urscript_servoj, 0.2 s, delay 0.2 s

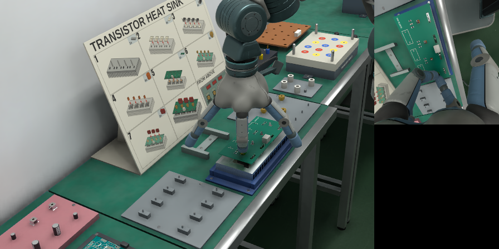R joints 16 -79 21 94 0 65 -58, 397 316 83, 0 0 -100, -54 84 0, 0, tips 0 -7 157, 105 0 152, 0 8 157, -106 0 152. Torso joints 489. Camera -91 1048 659, 56 -65 -51, -78 -62 -6
servoj([0.2735, -1.3851, 0.3669, 1.6383, -0.0053, 1.1394, -1.0203])
rq_move(255)
set_thumb([0.000, -0.007, 0.157])
set_index([0.105, 0.000, 0.152])
set_middle([0.000, 0.008, 0.157])
set_ring([-0.106, 0.000, 0.152])
set_torso([0.489])

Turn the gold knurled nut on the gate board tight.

servoj([0.2961, -1.4108, 0.3805, 1.6231, -0.0021, 1.1394, -0.0893])
set_thumb([0.000, 0.033, 0.120])
set_index([0.097, 0.000, 0.156])
set_middle([0.000, -0.044, 0.095])
set_ring([-0.101, 0.000, 0.154])
